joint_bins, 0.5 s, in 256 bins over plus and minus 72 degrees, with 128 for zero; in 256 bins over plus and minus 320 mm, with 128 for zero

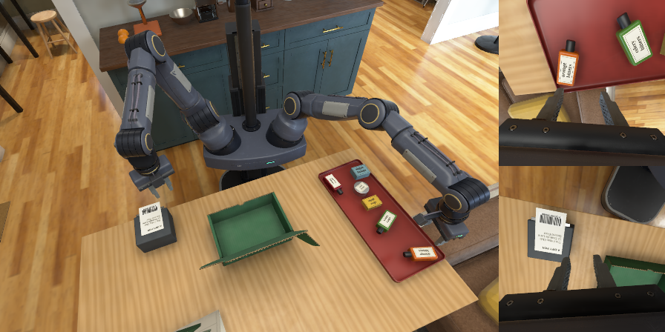R joints -12 10 -19 94 -17 76 -33, 413 -318 213, -2 0 -100, -49 87 1, 35. L joints 23 56 12 31 -36 86 74, 615 497 107, 0 14 -99, -100 -3 0, 57. Torso joints 428. Base. Camera 901 -49 901, -62 1 -78, 10 99 -6

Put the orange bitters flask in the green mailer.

128 128 128 128 128 128 128 82 128 128 128 128 128 128 128 132 128 125 148 118
